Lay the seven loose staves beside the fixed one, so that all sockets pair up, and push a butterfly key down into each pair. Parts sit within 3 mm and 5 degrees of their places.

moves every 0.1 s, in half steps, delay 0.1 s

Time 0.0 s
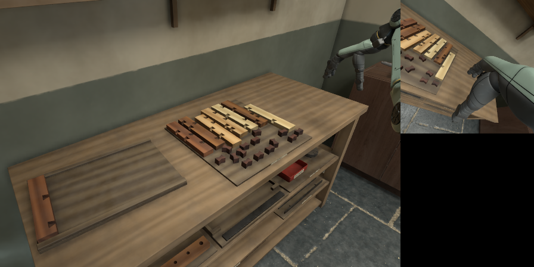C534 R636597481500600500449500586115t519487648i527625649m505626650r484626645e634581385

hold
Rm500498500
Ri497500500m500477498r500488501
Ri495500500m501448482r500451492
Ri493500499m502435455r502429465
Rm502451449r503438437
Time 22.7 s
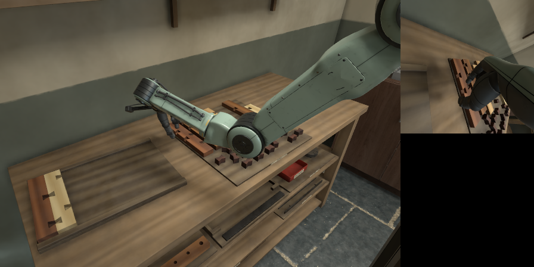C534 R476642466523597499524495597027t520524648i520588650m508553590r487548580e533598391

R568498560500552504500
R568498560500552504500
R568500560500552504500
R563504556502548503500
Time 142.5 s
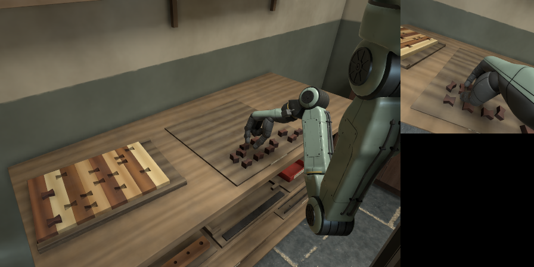C534 R551642443467593483442494582008t519537649i521576650m508552589r487549580e586643362

R529526510
R512526505
R508522502499500498500
R505514501
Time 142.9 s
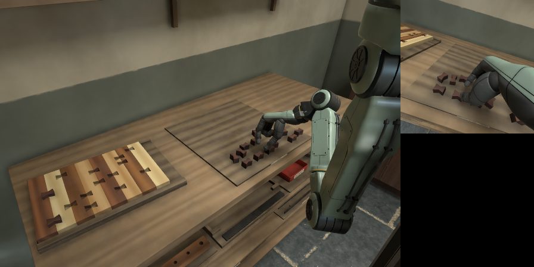C534 R560646447466593483443494582008t519537649i521576650m508552589r487549580e587643364

R504508502
hold
hold
hold
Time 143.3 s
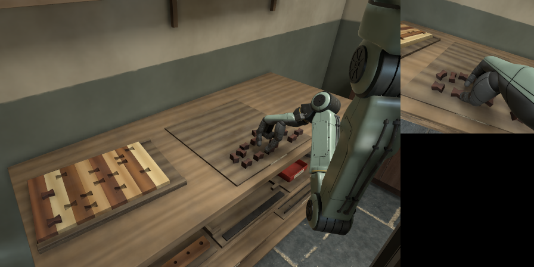C534 R561648447467593482443495582008t519537649i521576650m508552589r487549580e587643363

R488510488
R480520477500498500500
R483526482
R493526492
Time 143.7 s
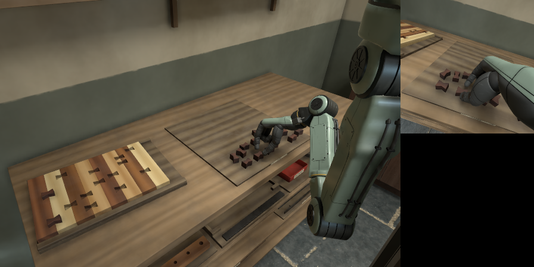C534 R558651444467593482442495581008t519537649i521576650m508552589r487549580e586643360

R500520500
R501510502t500503500
R500504500t500506500i500497501
Rt500506500
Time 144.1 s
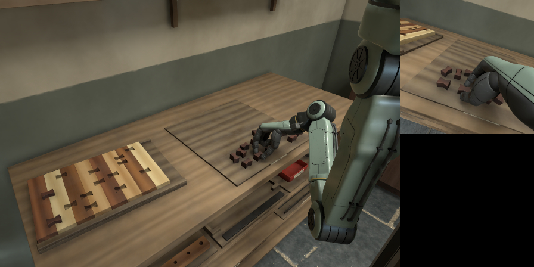C534 R557655444467593482442495581007t519538649i521576650m508552589r487549580e585643356

Rt500506499i500496500
Rt500506500i501494500
Rt500502499i500496499
Rt501504498i501494498m500500498r500500498
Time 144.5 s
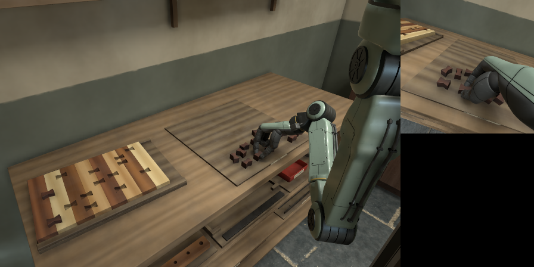C534 R557655444467593482442495581000t519543649i521573651m508552589r487549580e585643356

Rm500500496r500500496
R500498500i501496499
R500486500m500500496r500500496
R500470500
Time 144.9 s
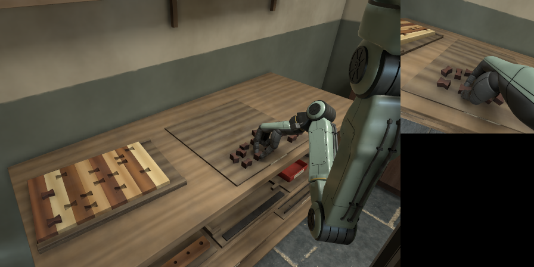C534 R557655444467593482442495581000t520543648i522572650m508552586r487549576e585643356

R496448500
R485436497
R451450492m500500498r500501499
R419474485t500505499i500495498r500501498
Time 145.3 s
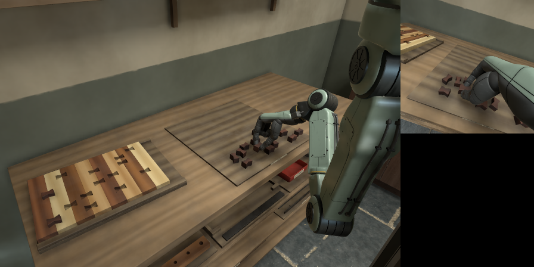C534 R555643443467593482442495581000t520543648i522572651m508552584r487549574e586643362

R404488483500502500500t500506499i500494498m500500497
R401494482t501507499r500501498
R404498483m500501497r500501498
R406502483499502503500r500501498
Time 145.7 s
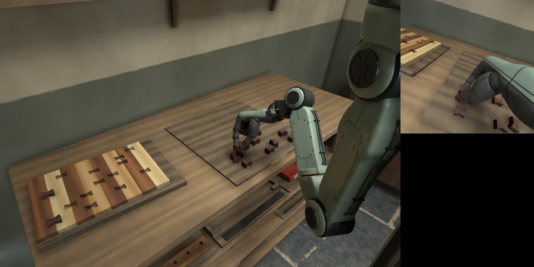C534 R534641439468593482442496582000t519543649i521571650m508553581r487550572e586643361

R406502483i501494498m500501498r500501498
R404500483
R402500484501502502500
R398500484
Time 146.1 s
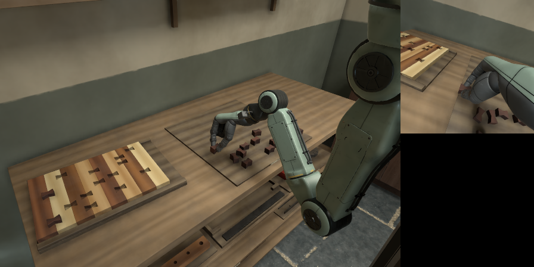C534 R512641436467593482443496582000t519543649i521571650m508554579r487551570e585643364

R392500482501502502500
R384502480
R376502478501502502500
R373502478
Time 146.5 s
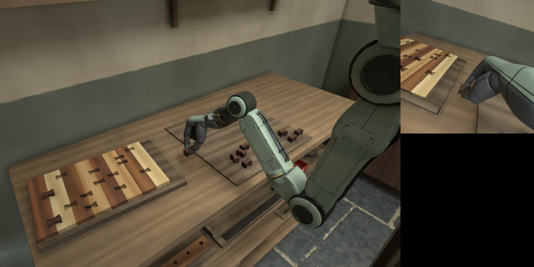C534 R487641431467593483444496583000t519543649i521571650m508554579r487551570e577643370

R371500479501502502500
R371500479
R371500479501502502500
R373500478
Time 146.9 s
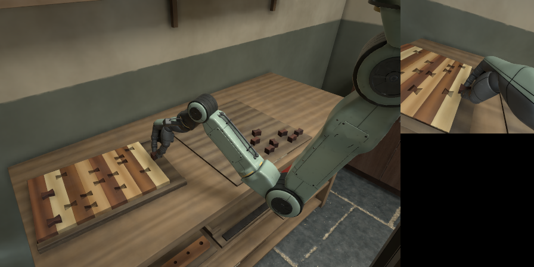C534 R459641426467593483445496584000t519543649i521571650m508554579r487551570e561639376

R370500477499502503500
R371500479
R371502479501502502500
R371502479
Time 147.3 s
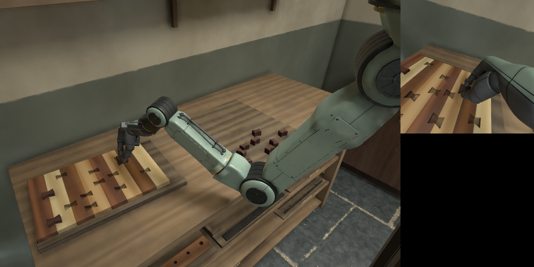C534 R430641421467593483446496584000t519543649i521571650m508554579r487551570e542632379

R378500479501504502500
R389500482
R398500484
R409500487
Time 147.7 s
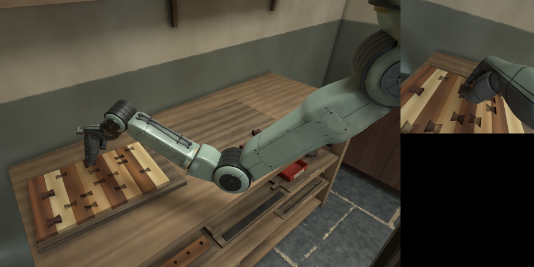C534 R404641417466593484448496585000t519543649i521571650m508554579r487551570e523619380

R417500486501502502500
R425502486
R444510491
R466520497
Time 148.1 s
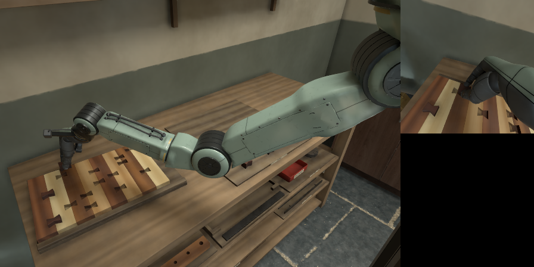C534 R386641413466593484449496586000t519543649i521571650m508554579r487551570e508605379

R481522500
R488518500
R491512501
R494506501
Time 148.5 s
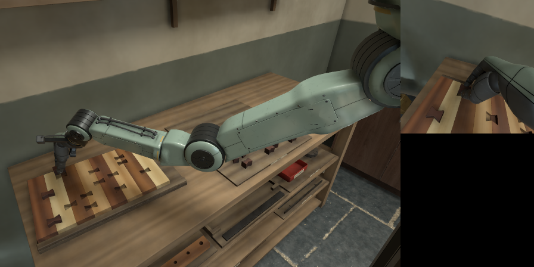C534 R381645413466593484449496586000t519543649i521571650m508554579r487551570e504600379

hold
R500502500
hold
hold
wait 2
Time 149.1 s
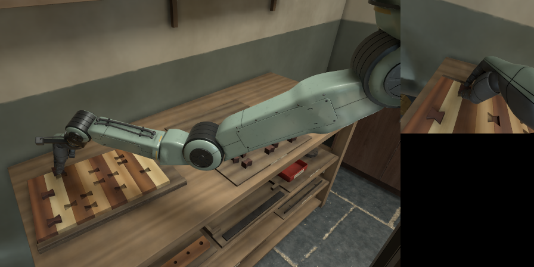C534 R381646413465593484449495586000t519543649i521571650m508554579r487551570e503599379

hold
R500506500500502493500
R503512501500504488500
R500510500499504491500
R500508500
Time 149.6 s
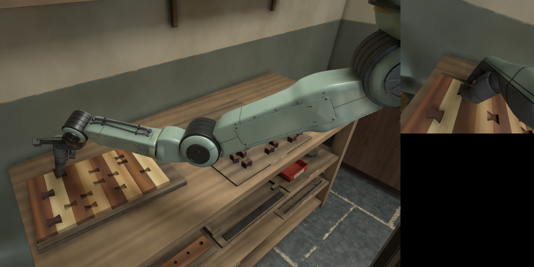C534 R381648413470594485450498587000t519543649i521571650m508554579r487551570e501596379

R500504500
R503506501
R500506500
R498506501
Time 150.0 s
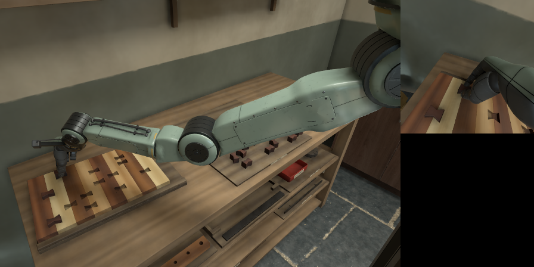C534 R381649413471594485451499587000t520543649i521571650m508554579r487551570e501594379

R500506500t501506498i500495499
Rt501504499i500497500m500499501r500499501
Ri500497499m500499502r500499502
Rt501505499i500495499
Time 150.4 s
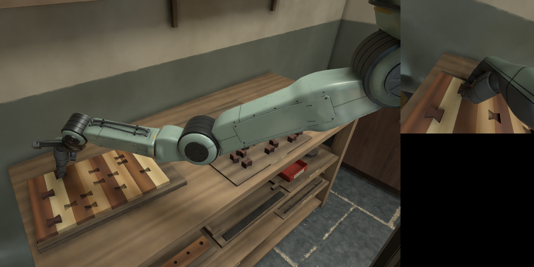C534 R381650413471594485451498587000t520544649i521572651m508553579r487551570e500594379

Rt501504499i501496499
R500498500m500500501r500500501
R500492500m500500501
R500490500499500503500
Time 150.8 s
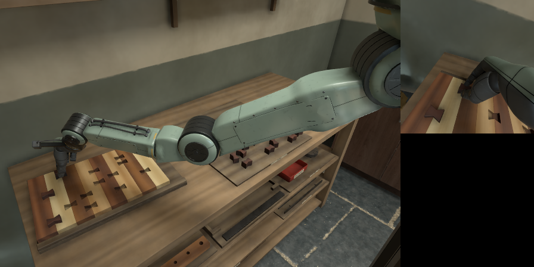C534 R381650413471595485451499587000t520544649i521572651m508553581r487550572e501594379

R500492500
hold
R500500500
R500504500
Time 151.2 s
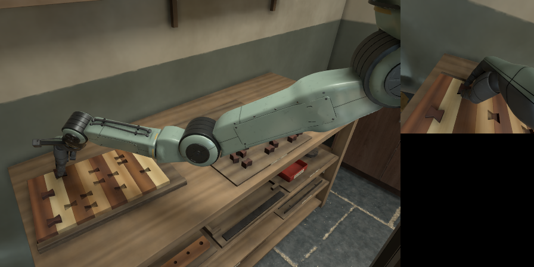C534 R381648413470594485451498587000t520544649i522572651m508553581r487550572e501595379

R500508500
R500508500
R500508500
hold
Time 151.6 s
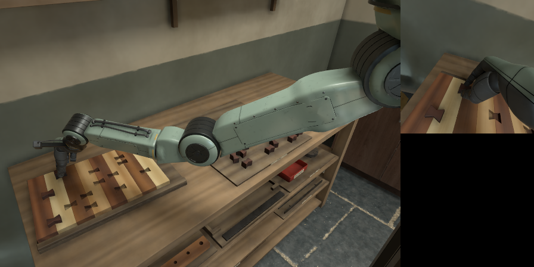C534 R381650413470594485451498587000t520544649i522572651m508553581r487550572e501595379

hold
hold
Rt500503499i500496499m500500501r500499501
Rt500501500i500499500m500500501r500500501
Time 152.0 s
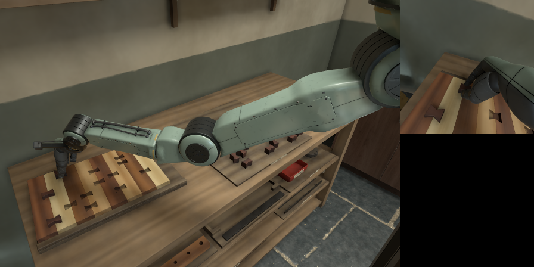C534 R381650413470594485451498587000t520544649i522572651m508553581r487550572e501595379

Rt500499500i500501500m500500499r500501500
Rm500500499r500501499
Rt500499500i500501500
Rt500499500i500501500
Rt500497500i499503500
Rt500495500i499504500m500500502r500499502
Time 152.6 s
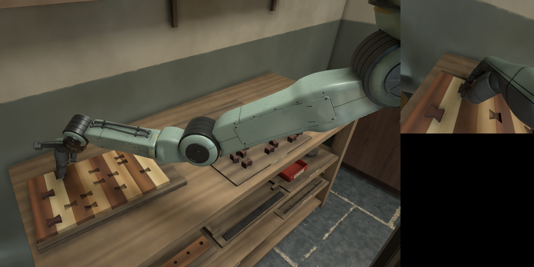C534 R381650413470594485451498587002t520542649i521574651m508553581r487551572e501595379

Rt500495500i499502500r500498505
Rm500500503r500499506
Ri500499499m500500503r500499505
hold
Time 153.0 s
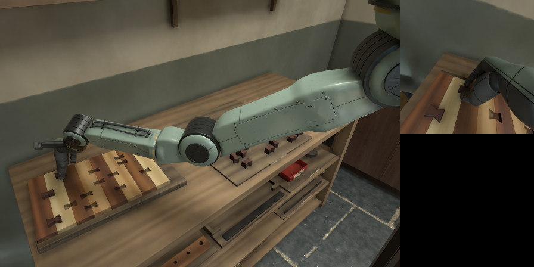C534 R381650413470594485451498587009t519537649i521577651m508553583r487549576e501595379

Rm500500503r500499502
Rm500500503
Rr500500501
Rm500500503
hold
R501498502
R500490500
